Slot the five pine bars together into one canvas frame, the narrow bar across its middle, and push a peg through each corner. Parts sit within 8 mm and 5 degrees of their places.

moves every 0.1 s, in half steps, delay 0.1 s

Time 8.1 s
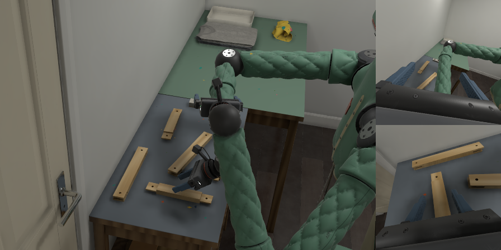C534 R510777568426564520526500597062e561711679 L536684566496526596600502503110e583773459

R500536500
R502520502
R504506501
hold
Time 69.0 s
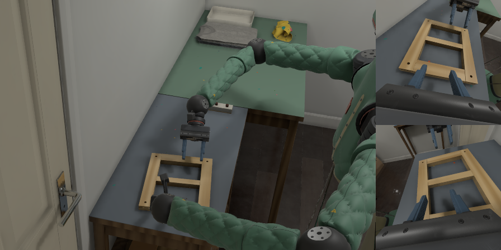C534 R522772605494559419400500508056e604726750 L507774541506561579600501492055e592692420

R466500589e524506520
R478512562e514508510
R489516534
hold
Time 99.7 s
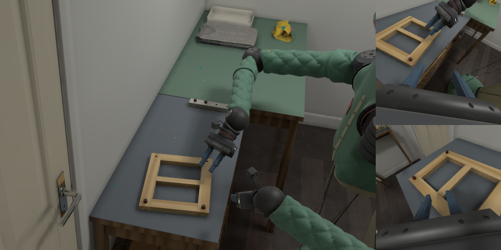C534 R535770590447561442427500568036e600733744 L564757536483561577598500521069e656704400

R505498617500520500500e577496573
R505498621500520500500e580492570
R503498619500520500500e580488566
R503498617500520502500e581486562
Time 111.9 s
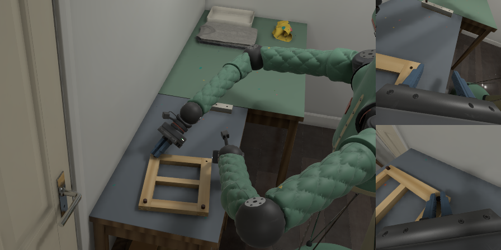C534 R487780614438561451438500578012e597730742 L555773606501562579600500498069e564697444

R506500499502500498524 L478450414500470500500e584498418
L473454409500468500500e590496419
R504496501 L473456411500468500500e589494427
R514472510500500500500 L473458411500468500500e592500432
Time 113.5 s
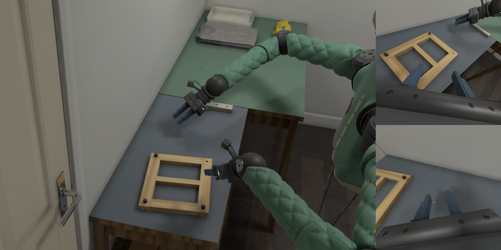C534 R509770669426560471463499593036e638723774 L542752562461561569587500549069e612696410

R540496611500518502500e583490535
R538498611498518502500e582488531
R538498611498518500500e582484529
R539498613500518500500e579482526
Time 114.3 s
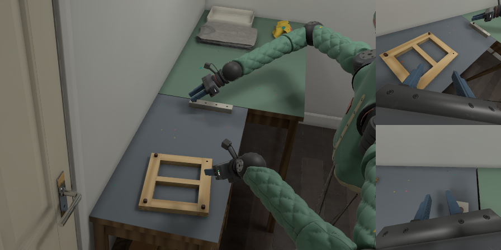C534 R525770717420559491489500599036e674714786 L542751562461561569587500549069e612696410

R521518555500508500500
R510516525500504500500
hold
hold
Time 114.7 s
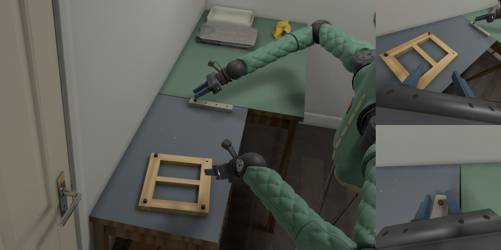C534 R527773722420559493492500600036e679714786 L542752562461562569587500549069e612696410

hold
hold
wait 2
R500498498 L499498496
hold
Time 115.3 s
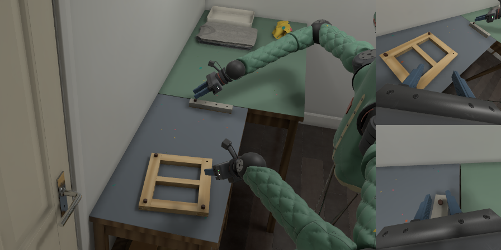C534 R527773722420559493492500600036e679714786 L542752562461561569587500549069e612696410

R500498498
hold
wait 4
R504512499
R504524499
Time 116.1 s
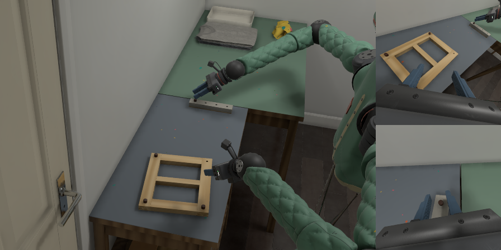C534 R527773721420559493492500600036e679714786 L542752562461561569587500549069e613696410

R504532499
R502526500
R502514500
hold
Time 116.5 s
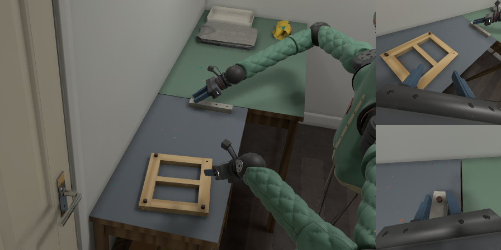C534 R527779722420559493492500600036e678717786 L542752562461562569587500549069e613696410

R502498498
R502498498500500500464
hold
hold
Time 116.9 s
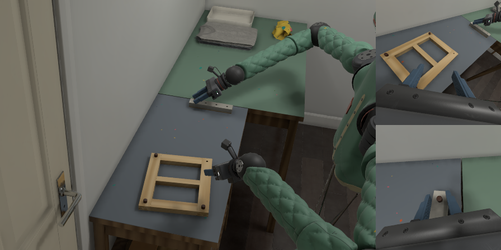C534 R527779721420559493492500600017e678717786 L542752562461561569587500549069e613696410

hold
R502492500
R502468500
R501442494
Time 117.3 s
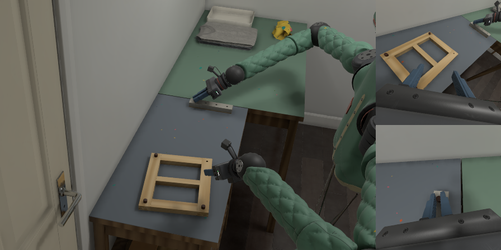C534 R527776721420559493492500600012e678716786 L542752562461562569587500549069e613696410

R503438469500496500500e486478502
R507452440500490500500e475492498
R509472407500484500500e463502496
R512488385500480500500 L500498500
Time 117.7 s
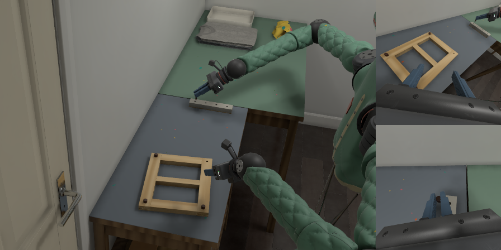C534 R528768711420559488486500599012e676714786 L542751562461561569587500549069e613696410

R512496374500478502500
R512498376500478500500
R512498376500478500500e432522483
R513498378500478500500e428520479
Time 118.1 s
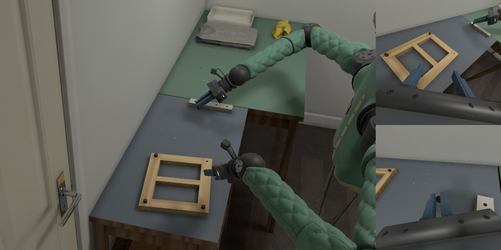C534 R530768685423559477471500596012e664718783 L542752562461561569587500549069e612696410

R513496378500478500500e427524477
R514498374498478500500e423526472
R512498376498478500500e418524467
R513498378500478500500e415522465
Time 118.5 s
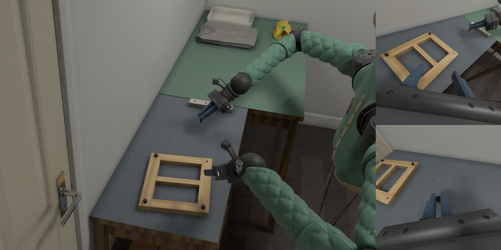C534 R532768660427559465457500590012e649723778 L542752561461561569587500549069e612696410

R515498378500478500500e415524461
R515496378500478500500e414524457
R515498380500478500500e413524451
R515498380500478500500e412522447
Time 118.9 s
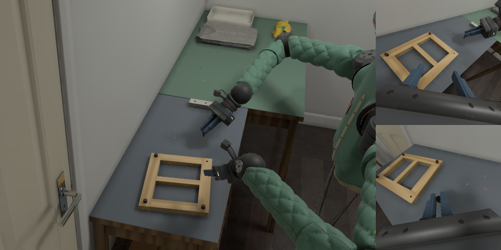C534 R534768635434559454443500582012e632728770 L542752561461561569587500549069e613696410

R515498382498480500500e414520443
R513498391498482500500e420518444
R510512421500486500500
R509522454500490500500
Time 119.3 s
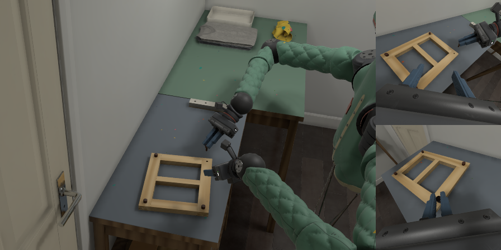C534 R537769612440559446433500574012e617732759 L541752561461561569587500549069e612696410

R506518485
hold
hold
hold
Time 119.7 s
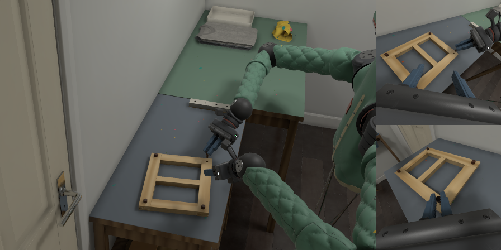C534 R537772610441559445432500573012e616734758 L542752561461561569587500549069e612696410

hold
hold
hold
R503498504
hold
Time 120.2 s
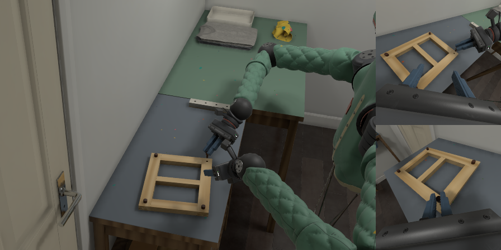C534 R537772610441559445432500573012e616734758 L542752561461561569587500549069e612696410

R503498504
hold
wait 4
R504504497
R503510495
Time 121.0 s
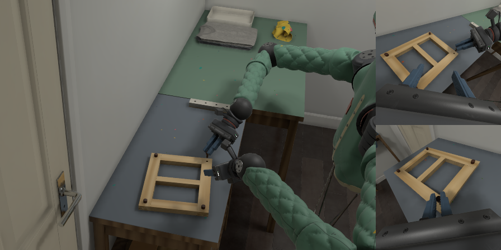C534 R537772611441559445432500573012e616734758 L542752561461561569587500549069e612696410

R503514495
R502512500
R502512500
R502514502e499508496
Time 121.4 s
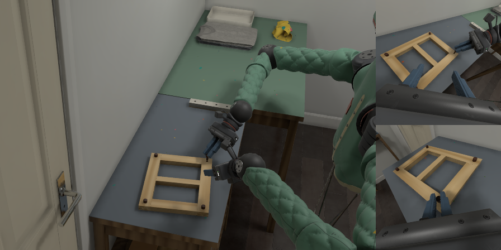C534 R537775610441559445432500573012e617737757 L542752561461561569587500549069e612696410

R502520502e499508496
R502524502e499510494
R502532502
R502534502
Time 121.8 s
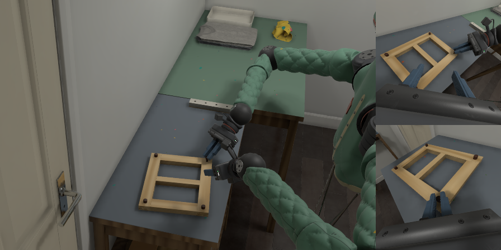C534 R537778610441558445432500573012e618739757 L542751561461561569587500549069e612696410

R502526502
hold
hold
hold
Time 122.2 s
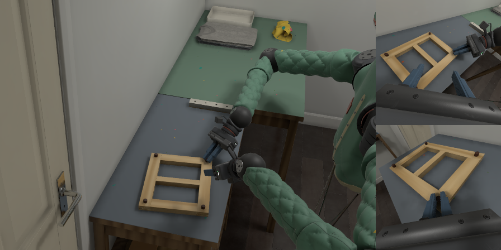C534 R537780610440558444432500573012e619741757 L542752561461561569587500549069e612696410

hold
R502510500
R502504500504500497524
R502502500
hold
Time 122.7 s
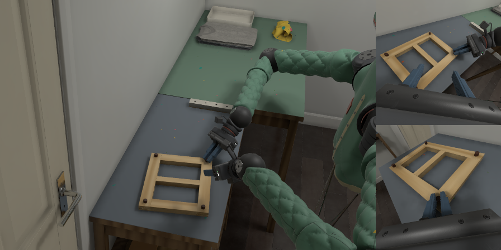C534 R537780610441558445432500573024e618740757 L541752561461561569587500549069e612696410

hold
hold
hold
R503498504
R510474511e497476509
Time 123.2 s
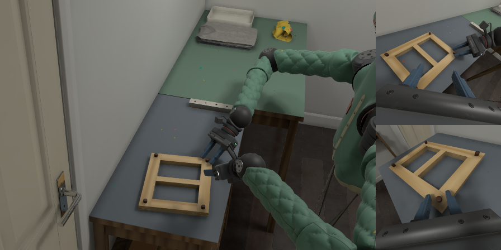C534 R537780610441559445432500573036e618740757 L542752561461561569587500549069e612696410

R518444521500500500534e503456518
R517420542e518436536
R514420561e534430545
R505422578e549426553
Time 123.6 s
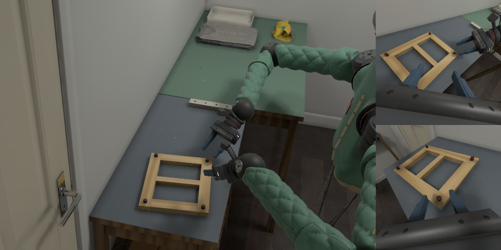C534 R540769616441559445432500573070e622729764 L542752561461561569587500549069e612696410

R500428589e559424553
R497430594e565420552
R497432592
R496440578
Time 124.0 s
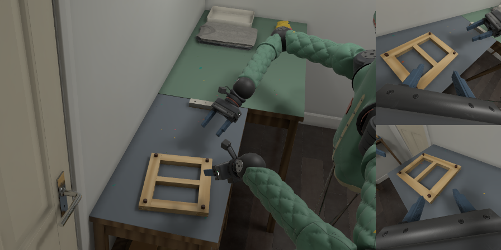C534 R540755633441559445432500573070e636713775 L542751561461561569587500549069e612696410

R498454561
R499474533
hold
R502498502
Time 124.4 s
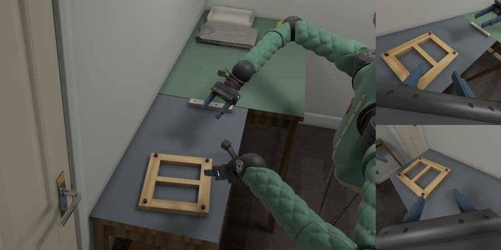C534 R539747644441559445432500573070e642708778 L542752561461561569587500549069e613696410

hold
hold
hold
hold
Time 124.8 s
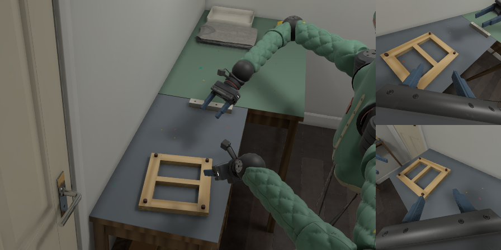C534 R539748644441559445432500573070e643708778 L542752561461561569587500549069e612696410

hold
hold
hold
hold
